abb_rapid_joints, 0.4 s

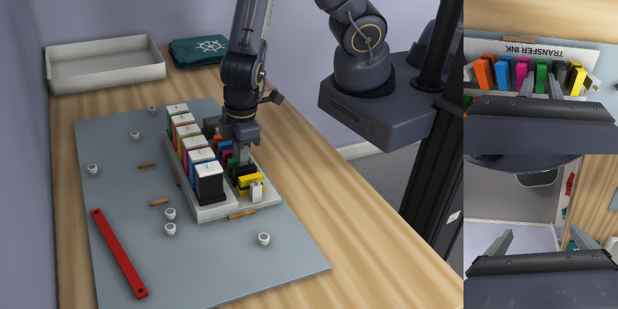R joints -57 19 -6 91 -10 86 53, 307 26 382, 0 0 -100, 0 100 0, 110. L joints 67 22 -38 114 35 32 -47, 10 552 58, 0 0 -100, -99 16 0, 25. Torso joints 562. Base. Camera -651 952 644, 70 -40 -59, -50 -87 0
T_ROB_R: MoveAbsJ [-57.1,19.0,-6.2,90.6,-10.5,86.4,53.1], vmax, fine, tool0;
T_ROB_R: g_MoveTo 110.0;
T_ROB_L: MoveAbsJ [67.3,22.2,-38.2,114.4,34.6,31.9,-47.3], vmax, fine, tool0;
T_ROB_L: g_MoveTo 24.7;
Set_torso [562.3];
Set_base [0.0,0.0,0.0];

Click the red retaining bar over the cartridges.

T_ROB_R: MoveAbsJ [-57.1,18.9,-6.2,90.8,-10.5,86.3,53.1], vmax, fine, tool0;
T_ROB_L: MoveAbsJ [66.5,21.4,-38.9,114.5,33.6,32.3,-46.5], vmax, fine, tool0;
T_ROB_L: g_MoveTo 29.8;
Set_base [0.1,0.0,0.0];
